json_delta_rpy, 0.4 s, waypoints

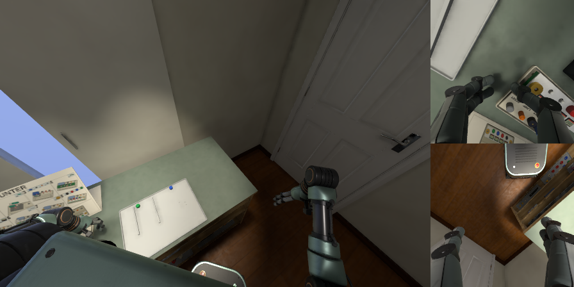R 453 -259 1014, 0 0 -100, 0 100 0, 126, tips 0 -75 146, 12 74 147, -12 74 147. L 162 638 851, 1 0 -100, -98 21 -1, 27, tips 0 22 145, 12 -21 147, -12 -22 146. Base. Head 14 46. Camera 131 20 1664, 68 16 -72, 23 -97 0

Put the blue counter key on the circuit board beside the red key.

{"right": {"position": {"x": -0.7, "y": 0.8, "z": 0.4}}, "left": {"position": {"x": 131.2, "y": -93.6, "z": -10.4}, "rotation": {"roll": -0.3, "pitch": 0.2, "yaw": -17.3}, "index": {"index_x": 0.0, "index_y": 0.7, "index_z": -0.1}, "middle": {"middle_x": 0.0, "middle_y": -0.2, "middle_z": -0.1}}, "base": {"forward": -0.1, "left": 0.1, "turn_left": 0.0}}
